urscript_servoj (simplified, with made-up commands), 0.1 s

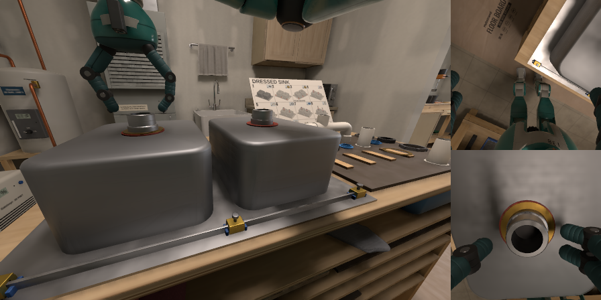R joints 96 58 -62 97 -83 99 0, 488 -165 177, 1 1 -100, -49 -87 -1, 66, tips 0 -42 141, 12 41 142, -12 41 142. L joints 122 46 -66 77 -68 110 -25, 468 71 349, 0 0 -100, 0 -100 0, 126, tips 0 75 145, 12 -74 147, -12 -74 147. Torso joints 467. Base. Head -46 20. Camera 172 -67 196, 65 -67 -34, -72 -70 0
right: servoj([1.6761, 1.0175, -1.0861, 1.6862, -1.4451, 1.7277, -0.0002])
right: rq_move(122)
right: set_thumb([0.000, -0.042, 0.141])
right: set_index([0.012, 0.041, 0.142])
right: set_middle([-0.012, 0.041, 0.142])
left: servoj([2.1288, 0.7959, -1.1569, 1.3458, -1.1952, 1.9280, -0.4449])
left: rq_move(0)
left: set_thumb([0.000, 0.075, 0.145])
left: set_index([0.012, -0.074, 0.147])
left: set_middle([-0.012, -0.074, 0.147])
set_torso([0.467])
set_base([0.000, 0.000, 0.0000])
set_head([-0.8001, 0.3487])

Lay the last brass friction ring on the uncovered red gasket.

right: servoj([1.7127, 1.0175, -1.0704, 1.6621, -1.4165, 1.7672, -0.0053])
right: rq_move(124)
right: set_thumb([0.000, -0.041, 0.140])
right: set_index([0.012, 0.040, 0.141])
right: set_middle([-0.012, 0.040, 0.141])
set_base([0.000, 0.000, 0.0001])
